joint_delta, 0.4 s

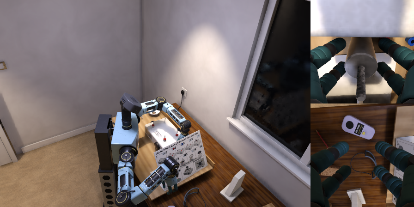R joints 95 91 -67 126 107 -113 -80, 329 -365 341, 0 -1 -100, -46 89 -1, 32, tips 19 -24 131, 19 24 131, -19 24 131, -19 -24 131. L joints 81 43 -89 100 -97 86 87, 480 165 151, 1 0 -100, 86 50 1, 40, tips 19 28 131, 19 -28 131, -19 -28 131, -19 28 131. Torso joints 697. Base. Camera 213 -1211 1607, 2 80 -60, 100 0 3

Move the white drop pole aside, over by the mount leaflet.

R500500500500500500500501i500500500m500499500r500500500 L494500497500494493501499t500500500i500500500m500500500r500500500 B500500500
